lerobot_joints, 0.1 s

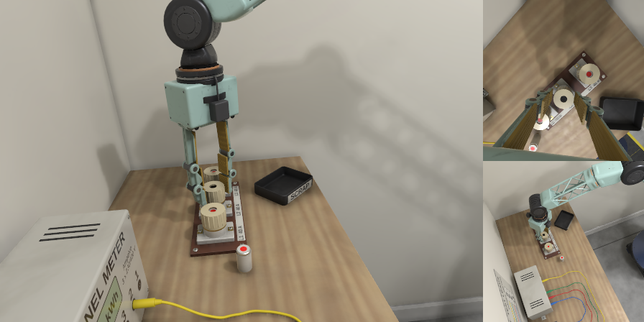R joints 13 60 58 0 61 39, 1025 -236 74, 0 0 -100, -79 -61 0, 59. Torso joints 167. Camera 985 364 421, -4 -90 -43, -100 8 -6
{"j1.pos": 13.3, "j2.pos": 60.4, "j3.pos": 58.1, "j4.pos": -0.2, "j5.pos": 61.4, "j6.pos": 39.0, "grip.pos": 34, "t1.pos": 167.1}

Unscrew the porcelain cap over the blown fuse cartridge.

{"j1.pos": 13.3, "j2.pos": 60.5, "j3.pos": 58.0, "j4.pos": -0.2, "j5.pos": 61.5, "j6.pos": 58.5, "grip.pos": 34, "t1.pos": 167.1}
